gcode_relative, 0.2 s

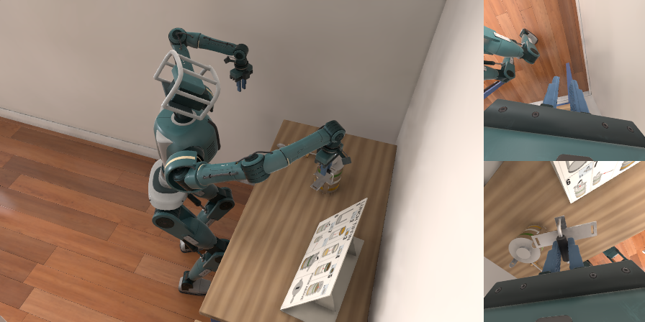R 575 -223 276, -1 1 -100, -70 -72 0, 15. L 267 430 170, 0 0 -100, 75 66 0, 20. Base. Camera 245 -1308 1527, 1 67 -74, 100 -2 -1

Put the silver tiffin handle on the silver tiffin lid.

T1 G91 G1 X0.0 Y0.0 Z0.0 A0.0 B0.0 C0.0 S0.0
M100 (base) 4.6 15.6 6.1
